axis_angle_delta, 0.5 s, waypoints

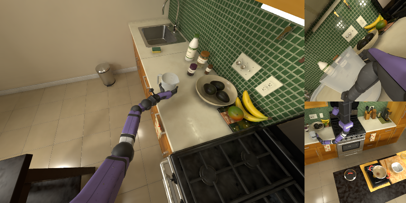R 631 401 1000, 76 64 -10, 65 -76 0, 93, tips 15 -11 120, 21 112 113, 4 111 120, -13 108 117, -28 105 96. Base. Head 55 58. Camera 240 56 1583, 30 43 -85, 82 -57 0

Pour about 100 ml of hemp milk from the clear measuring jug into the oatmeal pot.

position: -1.5 -0.2 5.8; rotation: 0.01 0.33 0.94 0.5; thumb: 0.2 4.7 -0.1; index: 0.0 -2.1 0.6; middle: 0.0 -1.7 0.3; ring: 0.0 -0.7 0.2; little: 0.0 -0.1 0.0
base: 0.0 0.0 0.0
head: -0.9 0.2
